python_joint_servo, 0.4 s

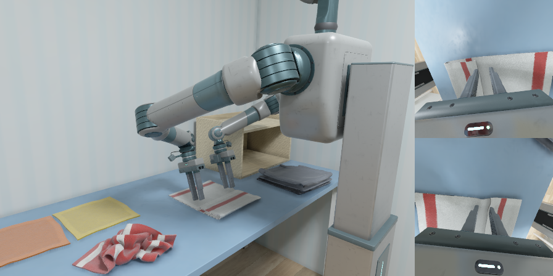R joints 69 23 -104 83 91 -76 -31, 517 -118 35, -35 0 -94, -94 -1 35, 32. L joints 68 20 -101 81 90 -78 -29, 515 87 36, -35 1 -94, 94 -1 -35, 32. Torso joints 861. Base. Camera -346 895 563, 69 -69 -22, -70 -71 1
right.servo_j([1.208, 0.408, -1.816, 1.443, 1.590, -1.324, -0.543])
right.gripper.move(0.032)
left.servo_j([1.181, 0.352, -1.771, 1.414, 1.568, -1.363, -0.512])
left.gripper.move(0.032)
torso.move(0.861)
base.move(0.000, 0.000, 0.000)

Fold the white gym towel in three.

right.servo_j([1.271, 0.435, -1.814, 1.526, 1.471, -1.276, -0.459])
right.gripper.move(0.041)
left.servo_j([1.253, 0.379, -1.785, 1.505, 1.454, -1.306, -0.418])
left.gripper.move(0.041)
